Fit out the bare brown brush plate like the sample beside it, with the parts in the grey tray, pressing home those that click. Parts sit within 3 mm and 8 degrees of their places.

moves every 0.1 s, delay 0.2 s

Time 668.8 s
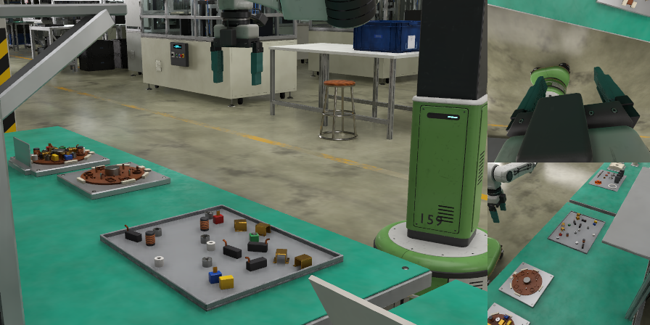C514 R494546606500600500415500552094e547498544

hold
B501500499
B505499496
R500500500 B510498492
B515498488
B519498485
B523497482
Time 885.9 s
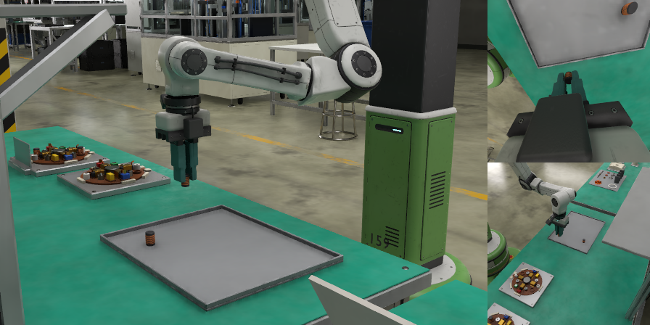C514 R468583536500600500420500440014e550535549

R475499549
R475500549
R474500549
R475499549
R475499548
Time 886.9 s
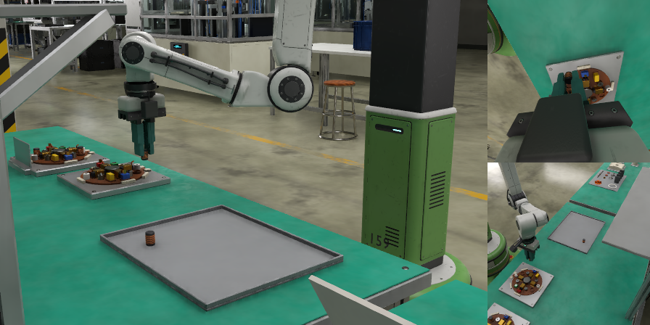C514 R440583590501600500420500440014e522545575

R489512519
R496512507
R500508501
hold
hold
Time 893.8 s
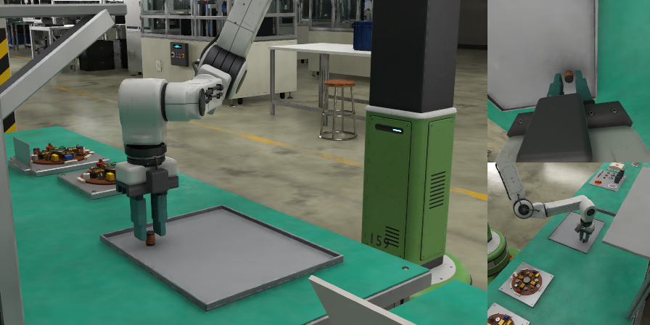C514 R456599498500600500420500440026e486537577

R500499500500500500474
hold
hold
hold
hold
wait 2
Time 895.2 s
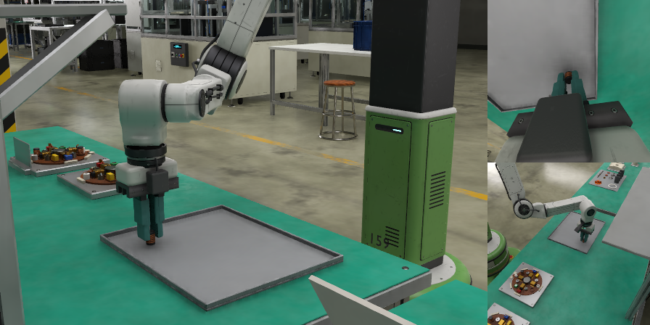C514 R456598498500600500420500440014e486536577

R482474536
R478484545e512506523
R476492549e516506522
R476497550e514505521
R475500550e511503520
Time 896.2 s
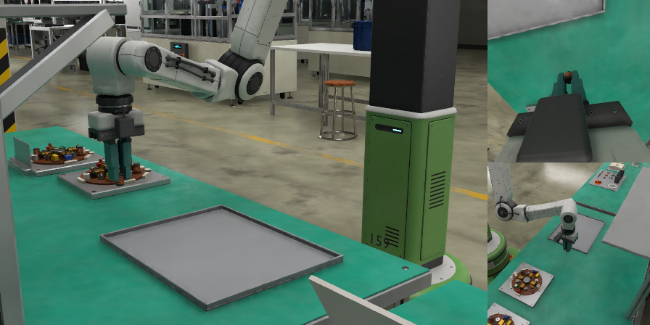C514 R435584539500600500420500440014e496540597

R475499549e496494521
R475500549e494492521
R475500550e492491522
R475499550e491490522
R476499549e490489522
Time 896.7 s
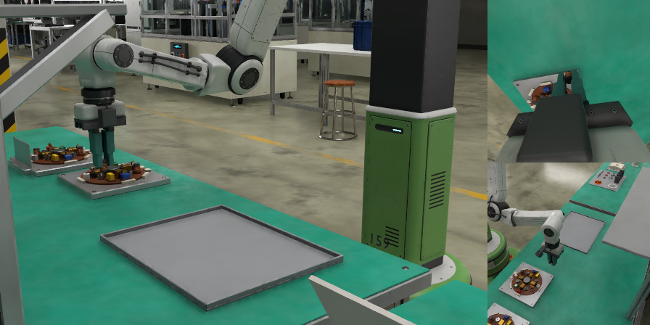C514 R422584566500600500420500440014e494537609

R476500548e489487521
R478505544e490488518
R482510536e492490513
R490512521e495495506
R497512507e499499501
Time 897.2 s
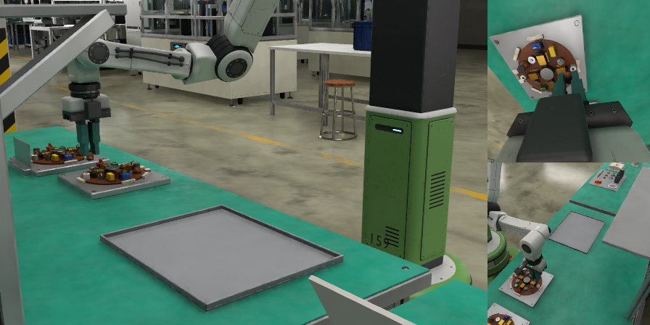C514 R409585593500600500420500440014e489531620

R500508501e500501499
Re500501499
R500500500
hold
hold
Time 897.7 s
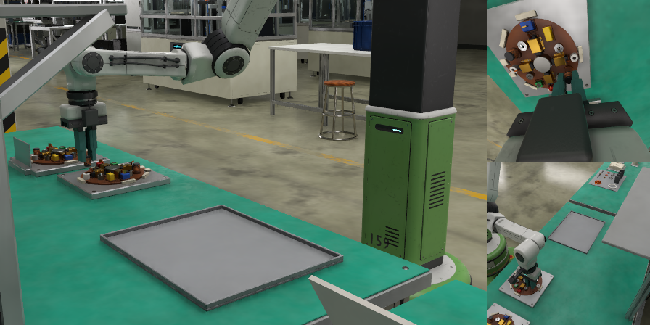C514 R406590598500600500420500440014e488530622

hold
R500501500
R500503501
R501505501
R501505501
R500505500
R500505500
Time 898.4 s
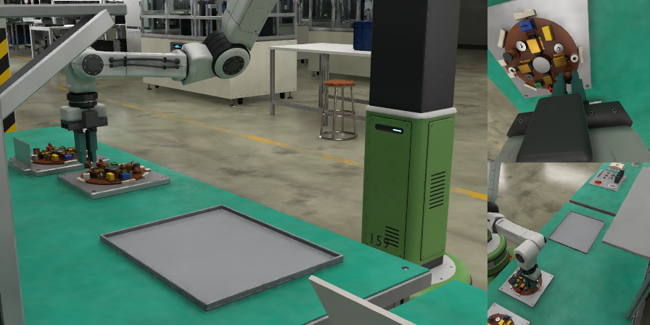C514 R406591599500600500420500440014e488530622

R500505500
R500505500
R500505500
R500506500
R500505500
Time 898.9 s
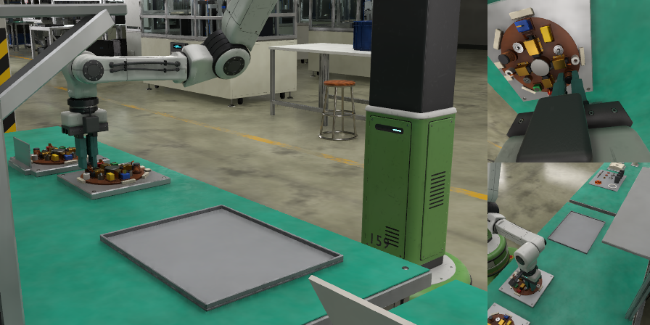C514 R406594599500600500420500440014e488530621

hold
hold
R500501500500500500510
R500501500500500500505
hold
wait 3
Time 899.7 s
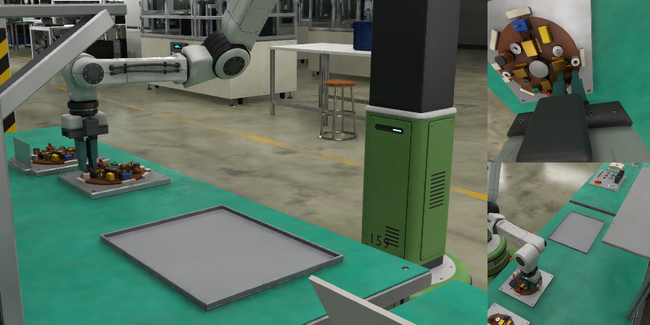C514 R406595599500600500420500440015e488530621

hold
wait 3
R501491500
R501481500
R500469500e499498504
R500460500500500500540e497496505
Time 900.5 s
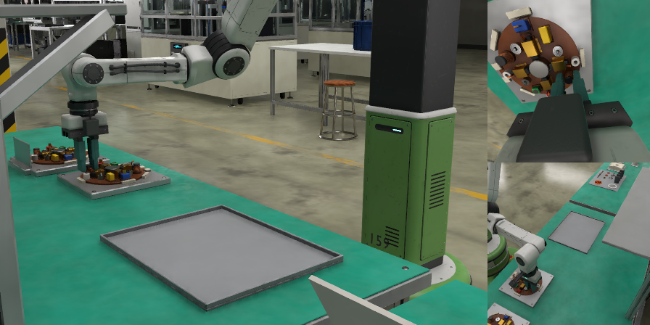C514 R406594598500600500420500440019e488530621

R501454501500500500540e495494508
R502451502500500499540
R505450504500500499540e492484522
R509452506500499500540e493476533
R517464513500500500540e504477537
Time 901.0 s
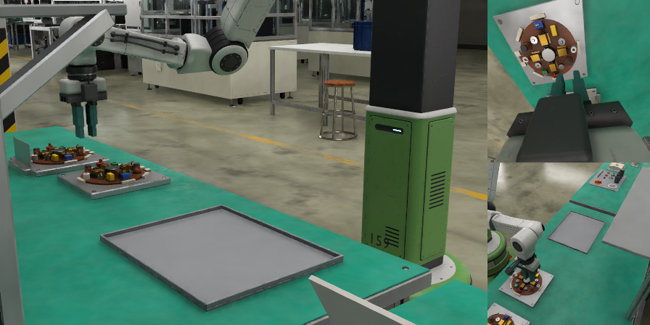C514 R406572599500600500420500440019e486528625

R524478518500500499540e515482535
R523490518499500499540e517486530
R518497514499500499540e515488523
R510500507500500499532e508493512
Re502497504
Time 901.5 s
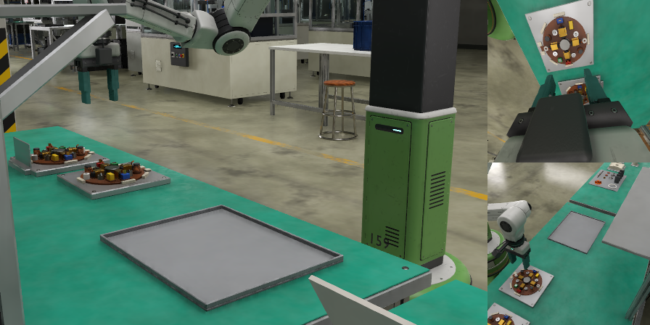C514 R415556606500600500420500440062e490517643

hold
hold
hold
hold
hold
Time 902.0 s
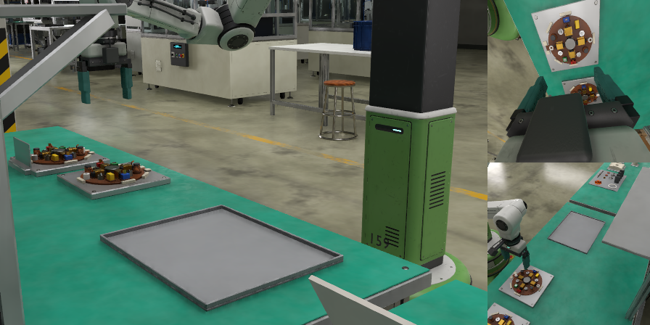C514 R418556608500600500420500440094e492516646

R500500500
hold
hold
hold
hold
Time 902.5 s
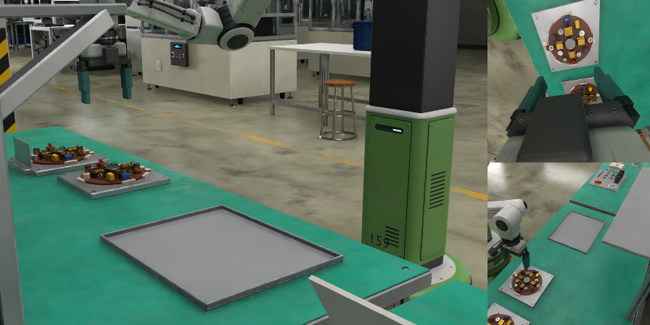C514 R418556608501600500420500440094e492516646

hold
hold
hold
hold
hold
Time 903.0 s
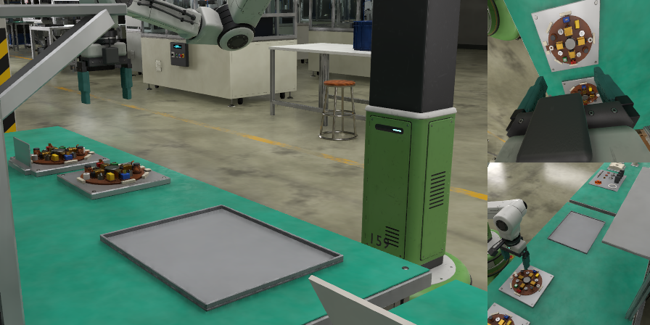C514 R418556608501600500420500440094e492516646

done
